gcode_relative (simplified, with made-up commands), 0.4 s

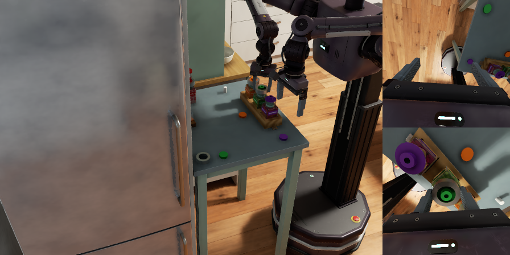R 336 -178 999, 0 0 -100, 72 -70 0, 56. L 488 216 1195, 0 0 -100, 0 -100 0, 110. Base. Camera 1314 1222 2058, -32 -73 -60, -91 42 -3

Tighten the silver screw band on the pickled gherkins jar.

T1 G91 G1 X0.4 Y0.2 Z-0.6 A-0.1 B0.0 C-46.3 S46.8
